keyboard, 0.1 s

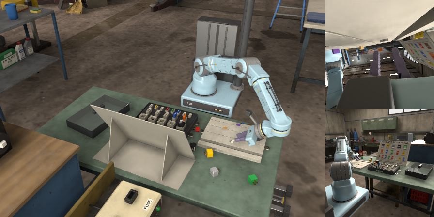R 349 892 1104, -75 56 34, -41 0 -91, 26. Base. Camera 941, 0 56 83, 100 1 0

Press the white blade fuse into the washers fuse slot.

-
